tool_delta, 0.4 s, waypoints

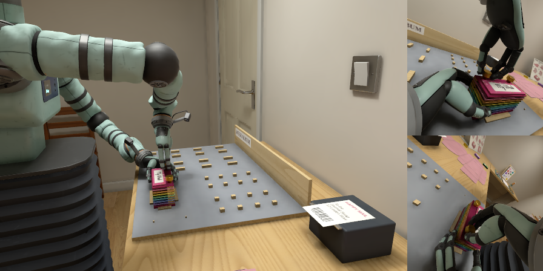R -125 299 775, 0 100 0, -3 0 -100, 16, tips 13 25 105, 21 54 106, 5 53 106. L -144 347 781, 17 34 -92, -98 -1 -18, 58, tips 13 -4 104, 18 -74 105, 3 -74 105. Base. Camera 392, -1 27 96, 100 4 0

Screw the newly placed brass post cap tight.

R501500500500500594484t502517494i498488497m500493497 L500500500500500500499t500499500i500500500m500500500 B500500500
